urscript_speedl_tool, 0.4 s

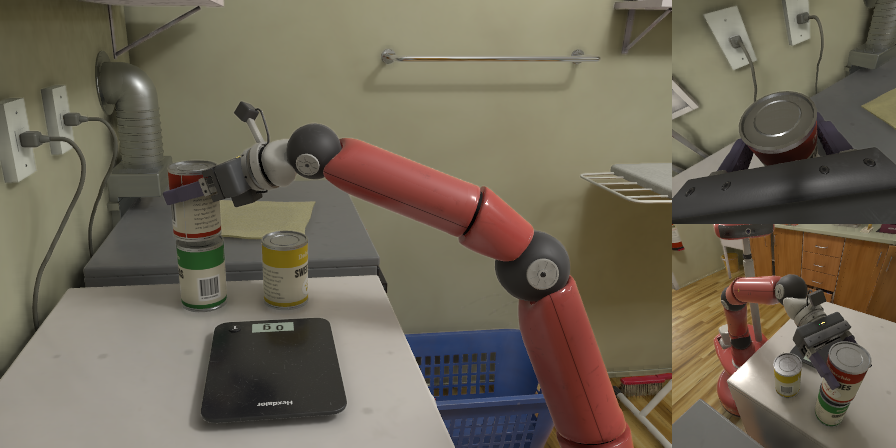R -227 241 832, -89 34 31, 33 1 94, 74. Camera 1284, 0 34 94, 100 -1 0

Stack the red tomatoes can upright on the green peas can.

speedl(in_tool([-0.025, 0.002, 0.013, -0.03, -0.01, 0.01]), a=5)
rq_move(106)
